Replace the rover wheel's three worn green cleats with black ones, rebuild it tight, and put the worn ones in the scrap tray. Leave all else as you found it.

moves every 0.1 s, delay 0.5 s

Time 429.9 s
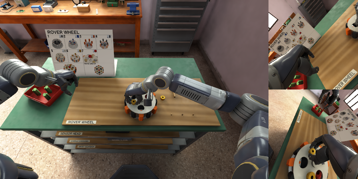C552 R499634338500600500404500527018t516529624i524561625m506563625r490541559l479540553e594588300 L427615344500600500473500404023t515480625i515427626m507456574r490460566l479461560e373567255 E500552

R500500500500441500500t499518494i498488496m500490496r500501500l500501499
R500499500499443500500t499516495i498490497m500491497e441480515
R500499500499462500500t499507498i499496499m500496499l501500500
R499499499500489500500t501500500i500501500m500501500r500499500l500499501
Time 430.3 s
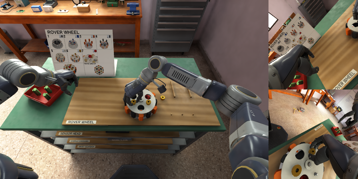C552 R499634338500600500411500455018t516530624i524562625m506563625r490542556l478541552e583585308 L427615345500600500473500404023t515480625i515427626m507456574r490460566l479461560e373567256 E500552

R500499499500519500500t500498500i500502500m500502500
R501500499500544500500t500497500i500503500m500503500e541513491
R501500499500555500500i500503500m500503500
R501499499500558500500e554516479
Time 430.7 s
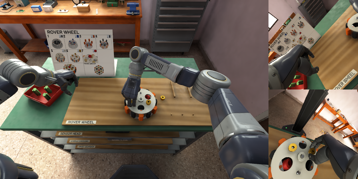C552 R500634338500600500477500403018t516530624i524562625m506563625r490543556l478542551e560577317 L427615344500600500473500404023t515480625i515427626m507456574r490460566l479461560e373567255 E500552

R500498498500557500500
R500498498500556501500
R500499498500552501500i500501500r500500503l501500501e536508476
R501499498500547501500t499499500m500501500r500499504l500500503
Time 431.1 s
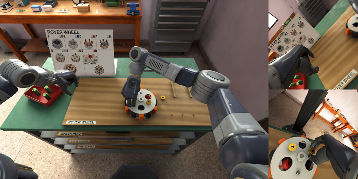C552 R500634338500600500457500410023t516527624i524565625m506566625r490542556l478541552e566579316 L427615344500600500473500404023t515480625i515427626m507456574r490460566l479461560e374567255 E500552

R501499498500545500500i499502500r500497504l500499504e513517481
R500499499500545500500r500499506e500533479
R500500499500545500500t500499501l501498504
R500500499500546500500
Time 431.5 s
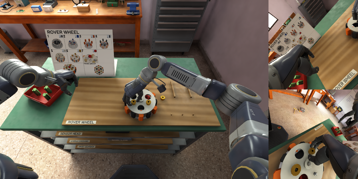C552 R499634338501600500403500475027t516526624i525567625m506568625r490542556l478541552e587586305 L427615344500600500473500404023t515480625i515427626m507456574r490460566l479461560e373567255 E500552

R500500499500548500500r500500502l501499503
R501500499500550499500
R501501499500552499500r500500501
R500501499500554499500t500505500i500497500m500496500e451507518
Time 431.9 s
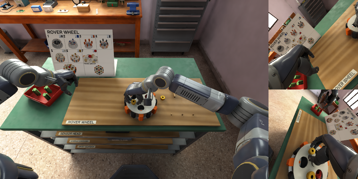C552 R499634338500600500410500544029t515525624i524569625m506569625r490539562l478540555e594593296 L427615344500600500473500404023t515480625i515427626m507456574r490460566l479461560e373567255 E500552

R501501499500556498500t500506500i500496500e446500521
R501500499500553498500t500506500i500496500m500495500
R501500498500534498500t501501499i500496500m500495500
Ri500496500
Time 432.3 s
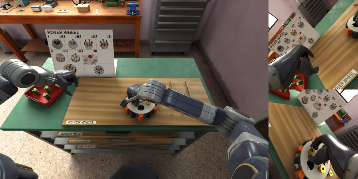C552 R499634338499600500462500592030t515524625i524569625m506569625r490540565l479539559e584603295 L427615344500600500473500404023t515480625i515427626m506456574r490460566l479461560e373567255 E500552

R502500498499502499500t501504499i500501500m500499499
Rt501513497i500498499m500497498r500500499l500500499
R501500498t501521495i499494498m500493497r500500497l501500498
Rt502525492i499490497m500489496l501500497
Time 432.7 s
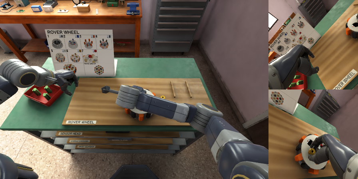C552 R499634339499600501541500591023t514527625i524566625m506565625r490540566l479539559e563606302 L427615344500600500473500404023t515480625i515427626m507456574r490460566l479461560e373567255 E500552

R501500500500496500500t501522493r500500497
R502500500500475500500t501522492m500489495r500500497l501501497e526496499
R502500500500453500500r500500497
R502500500500443500500r500500497l500500498e557492488
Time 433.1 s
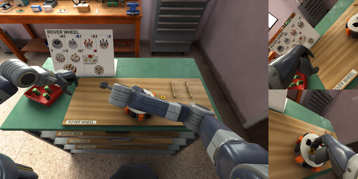C552 R499634338500600501550500586021t515528624i524564625m506564625r490540566l479539559e559606302 L427615344500600500473500404023t515480625i515427626m507456574r490460566l479461560e373567255 E500552

R502499500500442500500r500501497l500500498
R502500500500444501500e548483487
R501500500500447501500
R501500499500451501500r500501498l500501499
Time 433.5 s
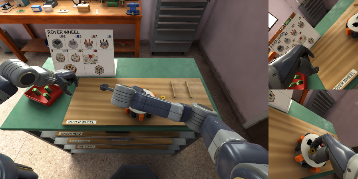C552 R499634338500600500536500593018t515530624i524562625m506564625r490540562l479539556e564605302 L427615344500600500473500404023t515480625i515427626m507456574r490460566l479461560e374567256 E500552

R501500500500454501500
R501499500500455501500
R501499500500456501500r499501499l500501499
R501500500500457501500
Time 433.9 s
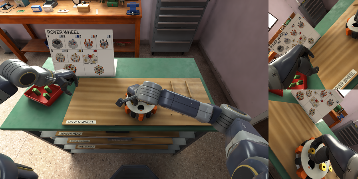C552 R499634338501600500453500588017t516530624i524562625m506563625r490541559l479540553e586600297 L427615345500600500473500404023t515480625i515427626m507456574r490460566l479461560e373567256 E500552

R501500500500454501500
R501500500500449500500
R501500499500445500500e459484528
R501500499499442500500
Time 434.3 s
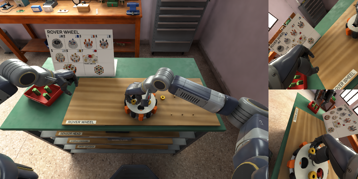C552 R499634338501600500407501536017t516531624i524563625m506564625r490541557l479540552e594591298 L427615344500600500473500404023t515480625i515427626m507456574r490460566l479461560e373567255 E500552

R501500499499441500500
R501499499500441500500e442478520
R501499499500449500500t500514496i498494498m499492497
R501499499500473500500t500503499i500499499m500498499
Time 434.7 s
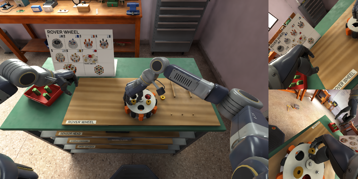C552 R499634339500600500406500467017t516531624i524563625m507564625r490542556l478541551e585588306 L427615344500600500473500404023t515480625i515427626m507456574r490460566l479461560e373567255 E500552

R501499499500502500500t500499500i500501500m500501500
R502500499500530500500t500498500i500502500m501503500e527508495
R502500499500549500500t500497500i500503500m500503500
R501500499500557500500i500503500m500503500e554519481
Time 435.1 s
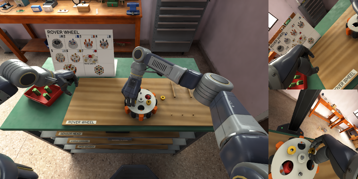C552 R499634338500600500466500406017t516531624i524563625m506564625r490542556l478541551e563579316 L427615344500600500473500404023t515480625i515427626m507456574r490460566l479461560e374567255 E500552

R500499499500558500500t500498500i500502500
R500499498500558500500t500498500r500499502l500499501e549517472
R500498498501557501500r500499504l500499504
R501498498501552501500l500499503
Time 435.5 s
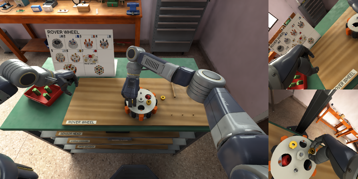C552 R500634339500600500469500405022t515529624i525565625m506566625r490542556l478541551e562579317 L427615344500600500473500404023t515480625i515427626m507456574r490460566l479461560e374567255 E500552

R500499498500548501500t500499500i499501500e520516478
R500499499500546501500r500500502l501498503
R500499499501544501500e502516487
R500499499501544500500r500500502l501499503
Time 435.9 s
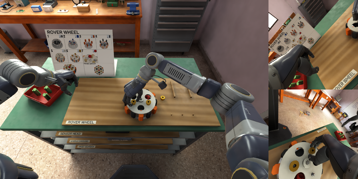C552 R499634338501600499407501462027t516527624i525568625m506569625r490542557l478541551e583587307 L427615344500600500473500404023t515480625i515427626m506456574r490460566l479461560e373567255 E500552

R500500499500547500500r500500502
R500500499500550500500r500500502l501500502
R500500499500553499500r500500502e461518510
R500500499500556499500t500501500i500499500m500498500r500499503l500501502
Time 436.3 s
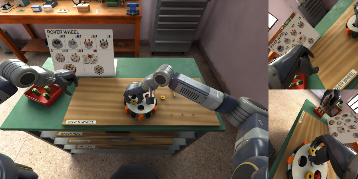C552 R499634338500600499407501536029t515525624i524569625m506569625r490541561l478540555e593592297 L427615344500600500473500404023t515480625i515427626m507456574r490460566l479461560e373567255 E500552

R500500499500557499500t500504500i500497500m500495500l500501501e444509516
R501500499500556499500
R501500498500540499500t500501500i500497500m500495500
R501501498500517498500t500499500i500497500m500496500
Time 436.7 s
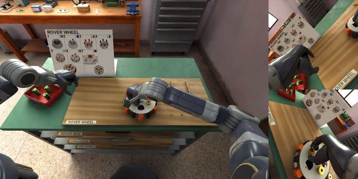C552 R499634339499600500453500588029t515525624i524569625m506569625r490541563l479538558e587601295 L427615344500600500473500404023t515480625i515427626m506456574r490460566l479461560e373567255 E500552

R502501499500486499500i500497500e513496501
R502500499499458499500i500497501m500500499
R502500498499444500500t500502500i500501501m500499500e554493489
R501500498500442500500t501509498i500498499m500496498r500501498l500500499
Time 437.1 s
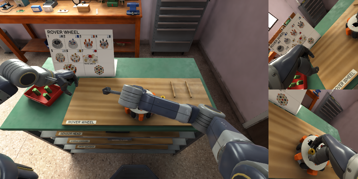C552 R499634339499600500535500594025t515526624i524567625m506565625r490540566l479539560e565606301 L427615344500600500473500404023t515480625i515427626m507456574r490460566l479461560e373567255 E500552

R500499498500444500500t502515496i499495497m500493497r500500497l500500497e548485487
R500499498500447501500t502521494i499491497m499490496l501500497
R500499498500450501500t502520494i498489497r500500497
R500498498500453501500t501519494m499490496r500500497l501501497
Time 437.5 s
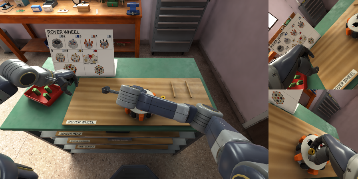C552 R500634339500600500520500598023t515525624i524564625m506562625r490540566l479539560e569605300 L427615344500600500473500404023t515480625i515427626m507456574r490460566l479461560e374567255 E500552

R500498498499456501500i498488496
R500499498499456501500i499487496m500489496r500500497l500500498
R500499498499455501500r500501497l500500498
R500498498499453500500
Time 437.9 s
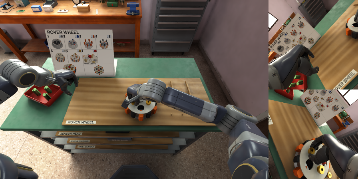C552 R499634338501600500440500580018t516530623i524564625m506561624r490540564l479539557e589599295 L426615344500600500473500404023t515480625i515427626m506456574r490460566l479461560e373567255 E500552

R501499498499448500500t501518494i498488496r500501497l500501498
R501499498499443500500e458483530
R502499498499441500500
R502499498499440499500r500501499l500501499
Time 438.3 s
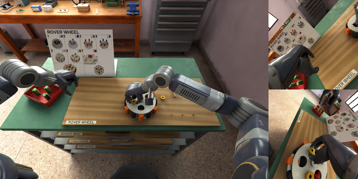C552 R500634338500600500403500523017t515531624i523564625m505561625r490540561l479540555e593591298 L427615344500600500473500404023t515480625i515427626m507456574r490460566l479461560e373567255 E500552

R502499498500441499500e441476521
R503498498500449499500t500512497i499492498m500493497
R503498499500473500500t500503499i500498499m500498499r500499500l500499500
R503498499500502499500t500499500i500501500m500501500l500499501
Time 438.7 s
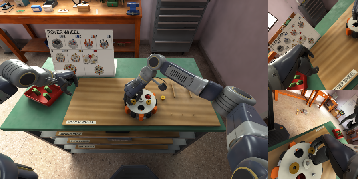C552 R499634339500600500414500448017t515531624i523564625m506560625r490541557l478541552e580586308 L427615344500600500473500404023t515480625i515427626m506456574r490460566l479461560e373567255 E500552

R503499499500530499500t500498500i500503500m500502500
R503500499500550500500t501497500i500504500m500503500e546516488
R502499499500558500500t501497500i500504500m500502500
R501499499500559500500t501498500i500501500m500501499e553520475
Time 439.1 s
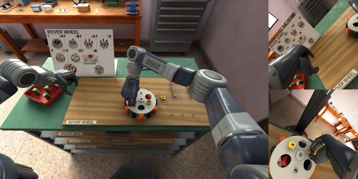C552 R499634338500600500483500402017t515530624i523564625m505561625r490542556l478542551e558577317 L427615344500600500473500404023t515480625i515427626m506456574r490460566l479461560e374567255 E500552

R500499499500558501500
R500498499500556501500m500499499e541514472
R500498499500553501500
R500499498500549501500e520517477
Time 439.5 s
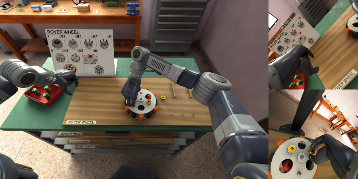C552 R500634338500600500450500413024t514527624i523567625m506565626r490541557l478541552e568581315 L427615344500600500473500404023t515480625i515427626m507456574r490460566l479461560e374567255 E500552

R499498498501547501500
R499498499501545501500m500501500r500500501e502517487
R500498499501545501500m500503500r500500502l501500501
R500499499500547500500l501498503
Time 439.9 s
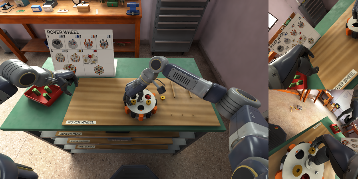C552 R500634339501600500402501482027t515526624i523568625m505567625r490541557l478541552e588588304 L427615344500600500473500404023t515480625i515427626m507456574r490460566l479461560e373567255 E500552

R500499499500549500500t500499500i500501500m501502500r500500504
R500499499501551500500l500499505
R500500499500553500500e455511515
R500500499500555499500t500504500i500495500m500496500r500500505l500500504e450501521
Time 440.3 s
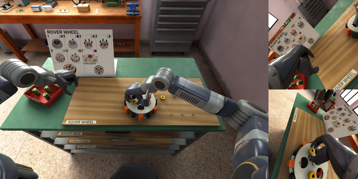C552 R499634338500600500414500551026t515526624i523568625m505566625r490541557l478541552e593595296 L427615344500600500473500404023t515480625i515427626m507456574r490460566l479461560e373567255 E500552

R500499500500556499500i500495500
R500499498500544499500i500495500m500496500
R500500497500522499500t501499500i500495500m500496500
Rt501501500i501500500m500501500
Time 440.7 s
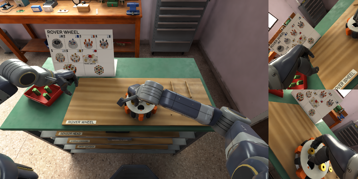C552 R499634339499600500471500596029t515525624i523569625m506569625r490540561l478539556e582604296 L427615344500600500473500404023t515480625i515427626m507456574r490460566l479461560e373567255 E500552

R502500499t501507499i500498499m500498499l501500499
Rt502515497i499495498m500495498r500500497l501500497
Rt501510498i499496499m500496499
Rt501511497i499495499m500496499
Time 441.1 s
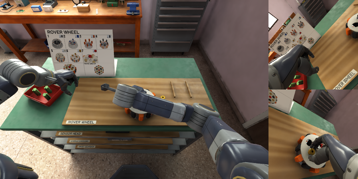C552 R499634339499600501546500589023t514526624i523564625m506565625r490540565l478539560e561606302 L427615344500600500473500404023t515480625i515427626m506456574r490460566l479461560e374567255 E500552

R501500500500487500500t501514496i499494498m499495498r500500497l501501497e514496501
R502500500500463500500
R502499499500447500500t501517495i499492497m500492497r500500497e554494490
R502499499500442500500t501519494i499491497r499500497l500500498
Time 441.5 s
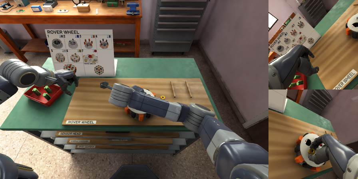C552 R499634338500600501550500586020t515528624i524563625m506563624r490540565l479539559e559606302 L427615344500600500473500404023t515480625i515427626m507456574r490460566l479461560e373567255 E500552

R502499499500442500500t501521493i499490497m500491497l500500498e552485487
R501499499500445501500t500522493i498489497r500501497l500500498
R501498499500449501500i498489497m499490496r500501498l500501498
R502498499500453501500
